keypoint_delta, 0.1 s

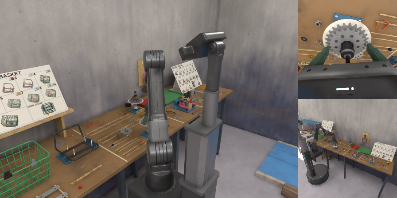R -13 696 1343, -27 95 13, -43 0 -90, 106. Base. Camera 812, 0 38 93, 100 1 0

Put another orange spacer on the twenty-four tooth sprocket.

R500470500500500500500500500 B500500500
